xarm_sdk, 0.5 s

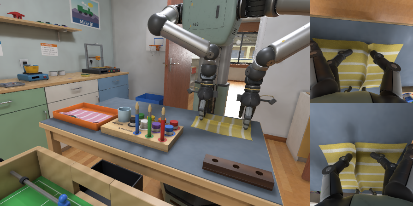R 304 105 24, 8 1 -100, -98 -15 -8, 44, tips 0 -32 145, 23 102 129, 0 30 147, -23 103 129. L 276 298 23, 8 2 -100, 98 17 8, 44, tips 0 32 145, 23 -101 130, 0 -30 147, -23 -99 132. Base. Camera 1081 367 318, -77 -56 -29, -60 80 2
right.set_servo_cartesian([303.6, 105.4, 24.1, -175.5, 0.2, -81.1])
right.set_gripper_position(299)
right.move_thumb(0.0, -31.9, 145.2)
right.move_index(23.0, 102.3, 129.3)
right.move_middle(0.0, 30.2, 146.7)
right.move_ring(-23.0, 102.7, 129.0)
left.set_servo_cartesian([275.7, 297.8, 22.7, 175.3, -0.3, 99.7])
left.set_gripper_position(296)
left.move_thumb(0.0, 31.6, 145.1)
left.move_index(23.0, -101.2, 130.5)
left.move_middle(0.0, -30.0, 146.6)
left.move_ring(-23.0, -99.3, 132.1)
base.move(0.0, 0.0, 0.0)

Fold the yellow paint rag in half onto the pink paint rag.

right.set_servo_cartesian([302.9, 105.8, 19.5, -174.8, 0.3, -81.1])
right.set_gripper_position(300)
right.move_thumb(0.0, -31.8, 145.2)
right.move_index(23.0, 102.9, 129.1)
right.move_middle(0.0, 30.3, 146.7)
left.set_servo_cartesian([275.8, 298.7, 18.7, 174.7, -0.4, 99.7])
left.set_gripper_position(297)
left.move_thumb(0.0, 31.5, 145.2)
left.move_index(23.0, -102.2, 129.8)
left.move_middle(0.0, -30.1, 146.5)
left.move_ring(-23.0, -102.8, 128.9)
